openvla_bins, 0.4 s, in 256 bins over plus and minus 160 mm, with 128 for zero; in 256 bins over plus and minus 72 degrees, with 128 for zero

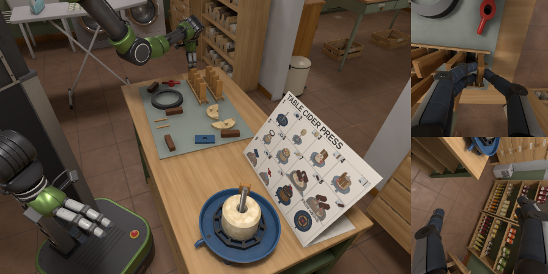R -252 213 588, 71 67 22, 60 -41 -68, 126, tips 0 -75 146, 12 74 147, -12 74 147. L -79 -380 1407, -1 74 67, -33 -63 70, 6, tips 0 13 145, 12 -10 146, -12 -10 146. Base. Camera 773, 1 -74 -67

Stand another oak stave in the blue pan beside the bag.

128 128 128 128 128 128 255 128 128 128 128 128 128 128 128 128 130 98 98 128 128 128 0 128 122 123 128 133 124 128 134 124 128 128 128
